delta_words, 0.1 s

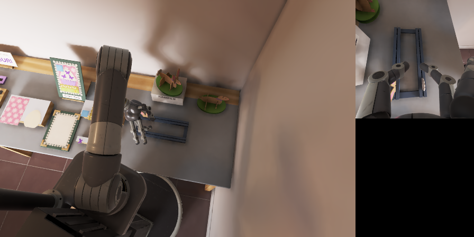R -153 1200 455, 60 77 -23, -26 -8 -96, 25, tips 0 -26 176, 30 125 157, 0 23 178, -30 124 157. Base. Camera 1308, 0 93 37, 100 0 0

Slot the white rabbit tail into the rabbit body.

R left 46 down 15 near 12 tipnear 1 tipright 4 close 1t500500500i500499501m500500500r500500500 B500500500
